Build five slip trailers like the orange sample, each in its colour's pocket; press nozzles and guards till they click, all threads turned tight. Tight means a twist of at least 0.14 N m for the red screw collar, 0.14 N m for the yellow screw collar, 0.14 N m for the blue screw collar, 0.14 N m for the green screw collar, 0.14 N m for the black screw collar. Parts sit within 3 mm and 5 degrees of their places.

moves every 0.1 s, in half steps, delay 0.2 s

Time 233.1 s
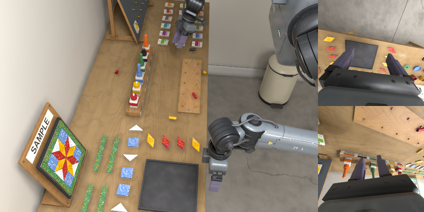C549 R522748569466593486538499407035e616660579 L542733382500600500489500401094e630686372

R562556575508520473500
R561556572508510473500
R557558566506502474500
R547554556503500479500
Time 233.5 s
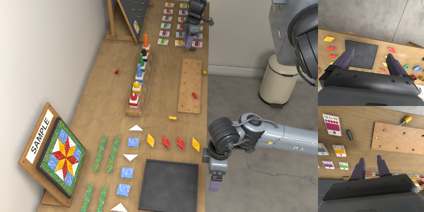C549 R536760587484599497519500402035e614661579 L542733382500600500489500401094e630686372

R536546545502500483500
R523534527503500489500
R511522512
R505512503
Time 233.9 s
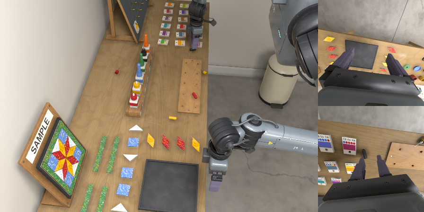C549 R545771598499600499518499402035e607664578 L542733382500600500489500401094e630686372

R500504500
hold
hold
R499496506500498500464
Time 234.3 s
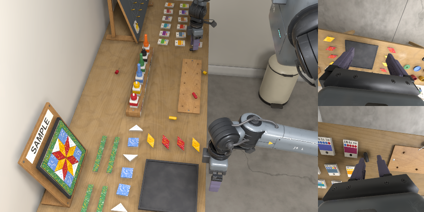C549 R546773599500600500518500402035e605665577 L542733382500600500489500401094e630686372

R498494515
R494494526500498500500
R493498531500496500500
R496504524
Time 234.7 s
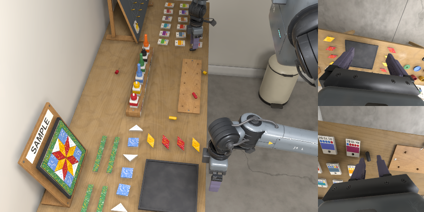C549 R546773602500600500519500402027e605664577 L542733382500600500489500401094e630686372

R498506511500498500500
R500504502
R500502500
hold
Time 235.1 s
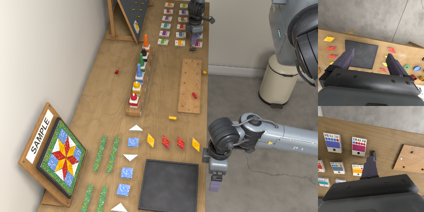C549 R545773606500600500522500402000e601664577 L542733382500600500489500401094e630686372

hold
R502496493500500500535
R502494485500502500500
R504496476
R505500470500504500500
R505504478
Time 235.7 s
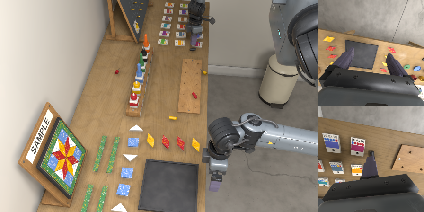C549 R545773604500600500521500402000e602664578 L542733382500600500489500401094e630686372

R503506489
hold
R500502498
hold
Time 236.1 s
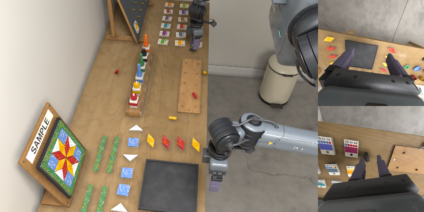C549 R546773599500600500519500402035e605665577 L542733382500600500489500401094e630686372

hold
R499496506500500500465
R498492515
R494494526
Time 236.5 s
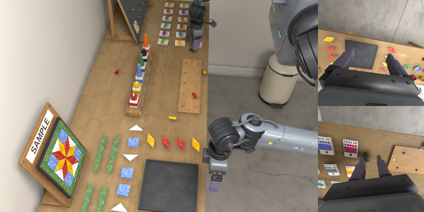C549 R546774599500600500519500402035e605665577 L542733382500600500489500401094e630686372

R493498531500498500500
R497504521
R498506511
R499506504
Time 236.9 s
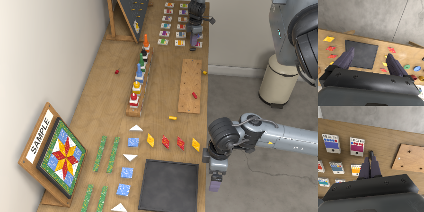C549 R545773605500600500520500402001e602664578 L542733382500600500489500401094e630686372

hold
hold
hold
R502496493500500500535
R504492484
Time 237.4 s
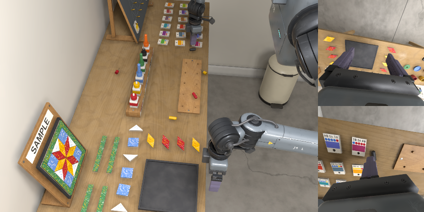C549 R545774606500600500520500402000e601664577 L542733382500600500489500401094e630686372

R504496474500502500500
R505500470
R503504479500502500500
R502506489
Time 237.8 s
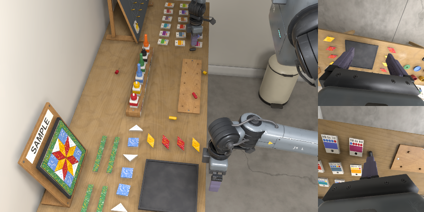C549 R545773602500600500519500402000e603664578 L542733382500600500489500401094e630686372

hold
hold
hold
R499496506500500500465
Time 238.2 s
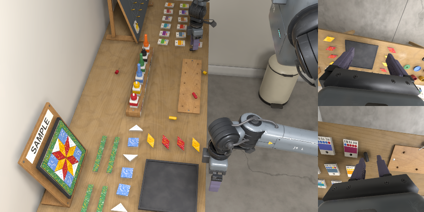C549 R546773599500600500519500402035e605665577 L542733382500600500489500401094e630686372

R498494515500498500500
R496496526500496500500
R495498530500496500500
R496502524
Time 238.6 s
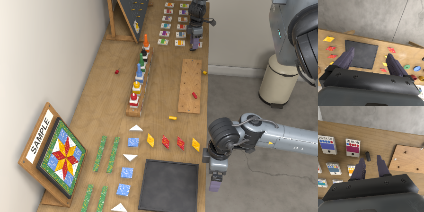C549 R546773601500600500520500402035e604664577 L542733382500600500489500401094e630686372

R497506513500498500500
hold
hold
hold
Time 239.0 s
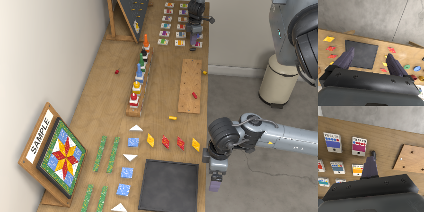C549 R545773606500600500522500402000e601664577 L542733382500600500489500401094e630686372

R500500500500484500520
R500498500500464500500
R500496500500440500500
R502496500502418500500
R502496500503406497500
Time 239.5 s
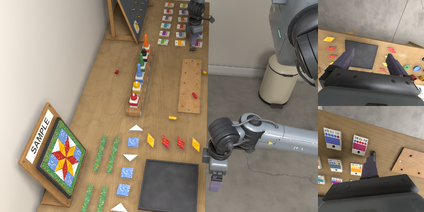C549 R545773606500600500535500406000e600663578 L542733382500600500489500401094e630686372

R504498499503404497500
R504498499505402497500
R504498499509402496500
R504500499512402499500
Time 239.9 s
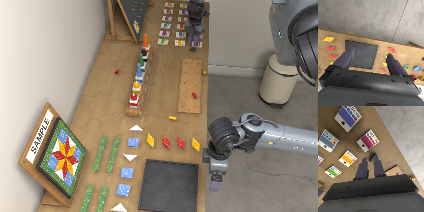C549 R545773605501600502586500450020e600659581 L542733382500600500489500401094e630686372

R503500497513404501500
R503500497511404503500
R498500499510402506500
R498502499508402506500
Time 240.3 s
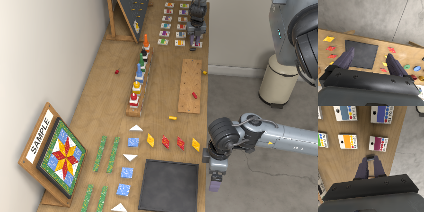C549 R546772605497599511597500523020e602653585 L542733382500600500489500401094e630686372

R497504497506402507500
R497506497503402505500
R497508497503406505500
R497508497501416504500
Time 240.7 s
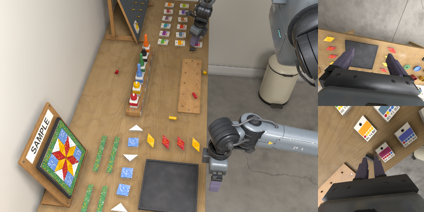C549 R546773605484598510555500584020e604647588 L542733382500600500489500401094e630686372

R500508498500432500500
R500508498500454500500
R501506498500472500500
R501502498500486500500
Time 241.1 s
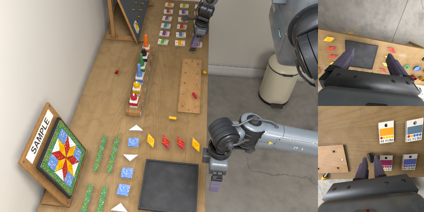C549 R545775604479598499494500600020e602647588 L542733382500600500489500401094e630686372

hold
hold
R500500498500500500509
hold
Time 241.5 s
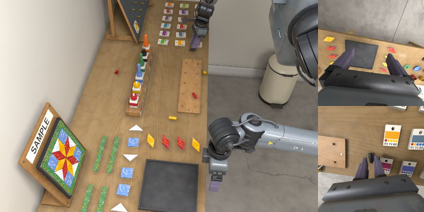C549 R545775604479598496481500598020e601647587 L542733382500600500489500401094e630686372

R498506499
R498510500
R500516498500498500500
R500520500
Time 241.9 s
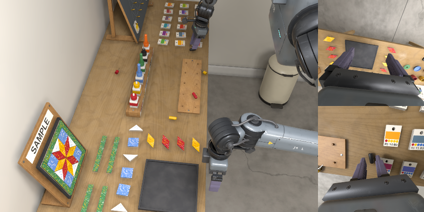C549 R545776603480598496480500598029e601648587 L542733382500600500489500401094e630686372

R500520500
R500518500
R500512500
R500508500
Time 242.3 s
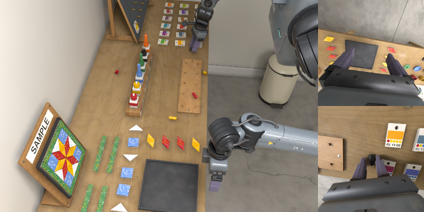C549 R545780603479598496480500598029e600651585 L542733382500600500489500401094e630686372

hold
hold
hold
R500500500500500500471
hold
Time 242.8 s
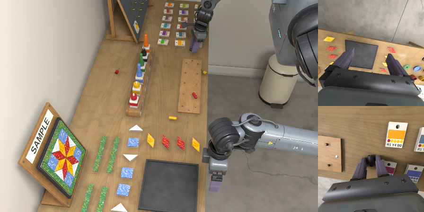C549 R545782603480598496480500598029e599653585 L542733382500600500489500401094e630686372

hold
hold
hold
hold
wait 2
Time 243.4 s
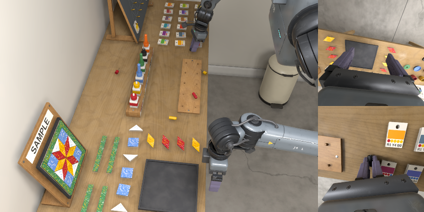C549 R545782603479598496480500598013e599653585 L542733382500600500489500401094e630686372

R500490500
R500472500
R498444500500508500500
R493414498500518500500
R486402495499540496500
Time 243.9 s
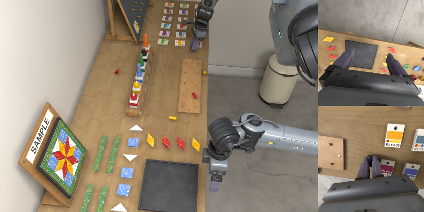C549 R545778603480598496481500598013e600650586 L542733382500600500489500401094e630686372

R479412491498570490500
R474432486497590486500
R472448486494596483500
R471462484487598482500
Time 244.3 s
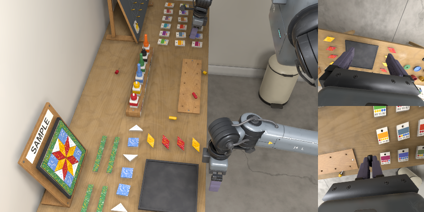C549 R542758602484599503521500598013e604635592 L542733382500600500489500401094e630686372

R471470482483598481500
R468478477479598482500
R465482474476598487500
R462486472473598492500
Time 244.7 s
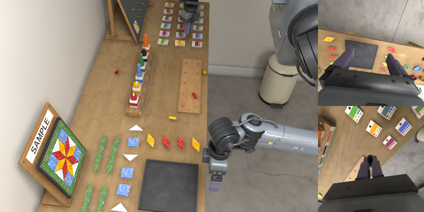C549 R535749598499600499582501557013e599639590 L542733382500600500489500401094e630686372

R460490473470596495500
R454494472467594502500
R448496472467594510500
R444498475467594516500
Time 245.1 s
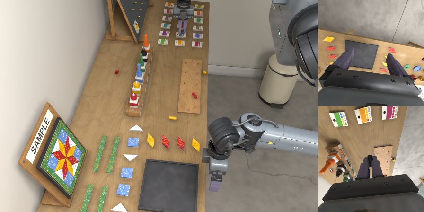C549 R526746592496597478599501485013e592647587 L542733382500600500489500401094e630686372

R438496474467592525500e567532488
R424494469468586537500e581546476
R413492466469578549500e584566457
R402486462468560561500e560588436
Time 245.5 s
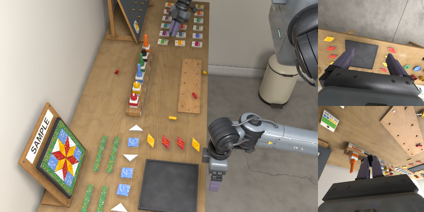C549 R513745586462587468565500424013e600652585 L542733382500600500489500401094e630686372

R395484458469532574500
R396486455473512575500
R409490458479504565500
R435496469488500544500
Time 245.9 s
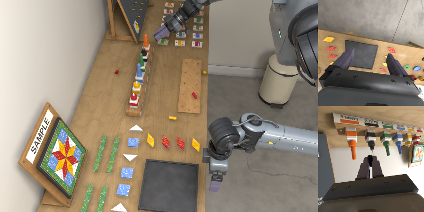C549 R491743577418549470533499406013e611670572 L542733382500600500489500401094e630686372

R465506482495500522500
R486510493498500509500
hold
hold
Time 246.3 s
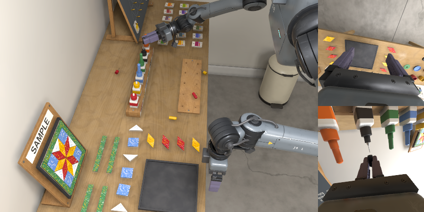C549 R479743571408521468533500406013e599680562 L542733382500600500489500401094e630686372

hold
R500504500
R500510500
R498518500
R498524500
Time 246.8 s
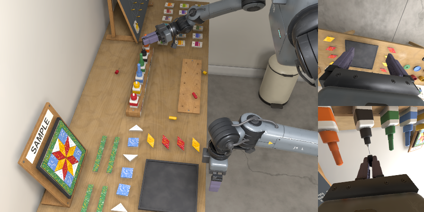C549 R479744571408521468533500406013e597680561 L542733382500600500489500401094e630686372

R500526500
R500524500
R500520500
R500516500501500498500
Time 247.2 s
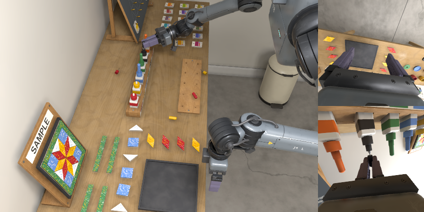C549 R479749571408521468533500406013e593681560 L542733382500600500489500401094e630686372

R502514501
R506520501502502493500
R508524500502502491500
R511528502504500491500
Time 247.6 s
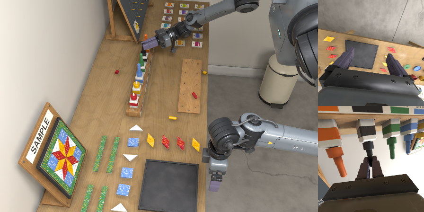C549 R479751571408520467533500406013e589681559 L542733382500600500489500401094e630685372

R511530502
R511534503504502491500
hold
R511532502
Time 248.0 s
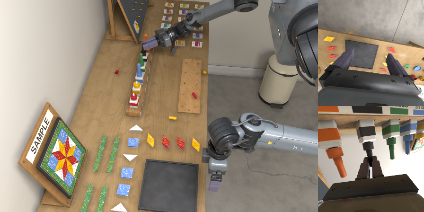C549 R479751571408521467534500406013e589680560 L542733382500600500489500401094e630685372

R509524502504504493500
R506514501503504495500
R504504501501502498500
R502496500
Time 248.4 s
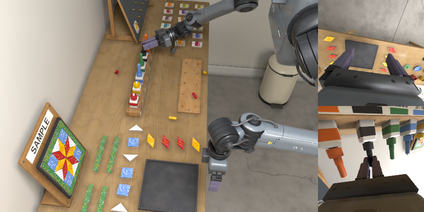C549 R479751571408521467534500406013e589681560 L542734382500600500489500401094e630686372

R500496500500502500500
R500496502
R500498500500500500500
hold
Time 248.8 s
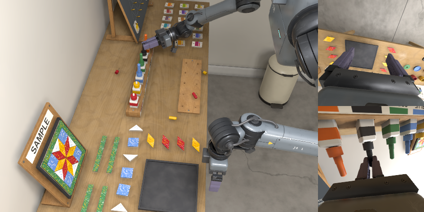C549 R479751571408521468533500406013e591681560 L542733382500600500489500401094e630686372

hold
hold
R500502500500500500515
R500504500
R500504500
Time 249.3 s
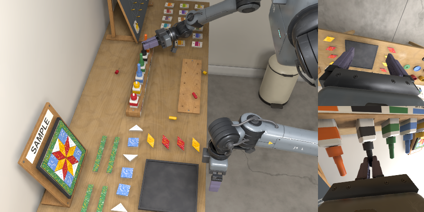C549 R479750571408521468533500406013e591681560 L542733382500600500489500401094e630686372

R502500501
R516494506
R533490508502500493500
R554494501507500478500
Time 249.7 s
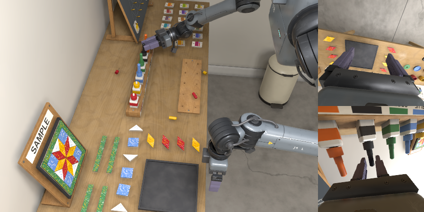C549 R480750571408521468533500406028e591681559 L542733382500600500489500401094e630686372

R572500491513500462500
R594506479516504455500
R608508471514510457500
R614510468511524460500
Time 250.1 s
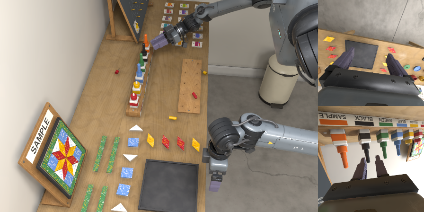C549 R493750570414542471532500405028e608679564 L542733382500600500489500401094e630686372

R613508472507538461500
R615508474503552462500
R616510478499562463500
R618518475495572464500
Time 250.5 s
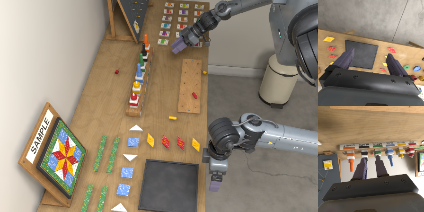C549 R519752564428569493510500400028e634672562 L542733382500600500489500401094e630686372

R616526476492578467500e561514411
R609544473489582472500e539522406
R595562477488578478500e517530409
R558574484491554488500e493532438
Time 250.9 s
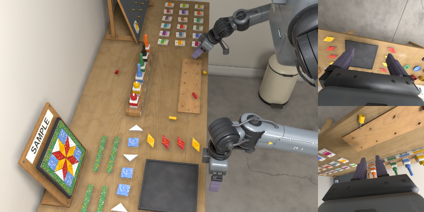C549 R545756559454586523455500411028e652672546 L542733382500600500489500401094e630686372

R523574492497528497500e478532468
R504554499500512500500e478522487
R500534498
R500516500
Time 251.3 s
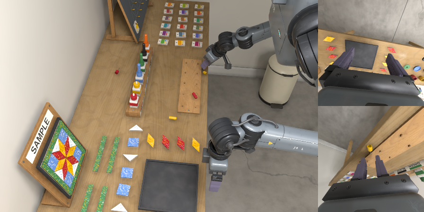C549 R556771557471590532426500432028e652678532 L542733382500600500489500401094e630686372

hold
hold
R498486499500484500500
R495474497500466500500
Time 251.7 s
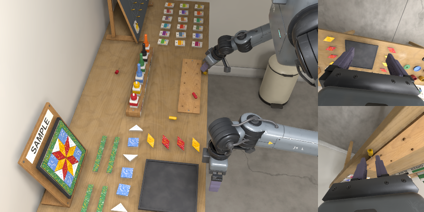C549 R556774557471590532426500433028e651680531 L542733382500600500489500401094e630686372

R496472499500446498500
R495480497497432495500
R499492496492440483500e480474579
R503500497486456468500
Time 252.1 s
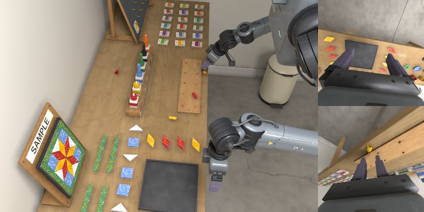C549 R555769556463591521451501413028e653675538 L542733382500600500489500401094e630686372

R506506499488468460500
R508512500492472459500
R510518500493468463500
R509524502496466468500
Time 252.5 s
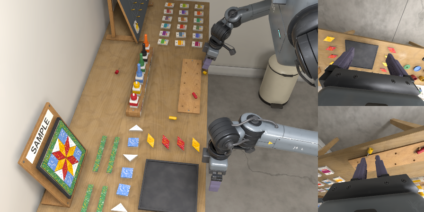C549 R556769556482598504482501402028e645673552 L542733382500600500489500401094e630686372

R505524503499472480500
R500520500500480492500
R502512500500490498500
hold
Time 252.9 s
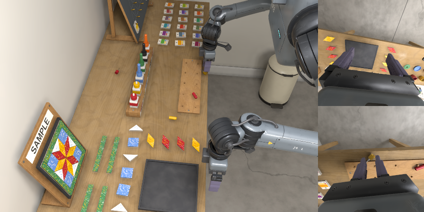C549 R558774556500600500504500400028e630678557 L542733382500600500489500401094e630686372

hold
hold
R498494499498500511494
R493490498499504521500
R493494496500522533500
